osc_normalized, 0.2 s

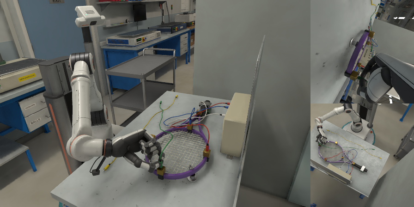R 605 -244 92, 95 0 -30, 0 100 1, 0, tips 24 54 154, 26 78 157, 9 64 89, -14 61 79, -31 60 72. Base. Camera 870 -755 619, -43 79 -44, 89 46 -5

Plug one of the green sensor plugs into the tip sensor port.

[0.002, 0.000, -0.021, 0.000, 0.000, 0.000, 1.00, 0.000, 0.000, 0.000, 0.000, 0.000, 0.000, 0.000, 0.000, 0.000, 0.000, 0.000, 0.000, 0.000, 0.000, 0.000, 0.000, 0.000, 0.000]
